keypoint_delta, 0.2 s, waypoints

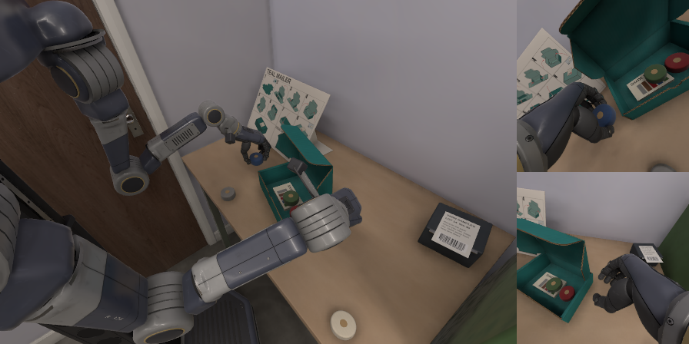R 106 468 373, -22 85 48, 90 0 43, 30, tips 15 24 124, 21 69 125, 4 70 125, -12 70 122, -28 72 109. L -69 536 674, 0 100 1, -95 0 -31, 44, tips 14 -17 124, 21 -75 125, 4 -76 126, -13 -71 122, -27 -72 110. Base. Camera 649, -8 66 74, 99 12 0

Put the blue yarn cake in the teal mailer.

R500500500504500503496500499t500500500i500499500m500499500r500501500l500500500 L509501452516500501489499493t500489499i500505499m500506498r500499500l500500500 B500500500
